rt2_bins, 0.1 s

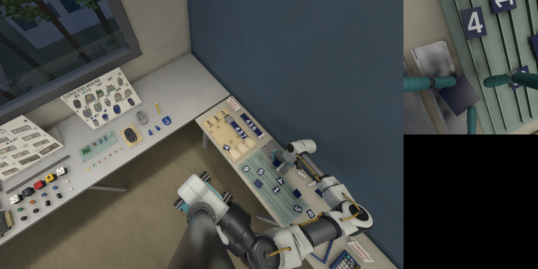R 516 -189 20, -26 3 -97, -52 84 16, 50, tips 0 -33 180, 25 14 179, -27 17 179. Base. Camera 21 31 1143, 26 25 -93, 69 -72 -1

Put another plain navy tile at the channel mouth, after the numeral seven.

0 128 142 130 127 129 126 188 128 128 128 128 128 128 128 128 128 128 128 128
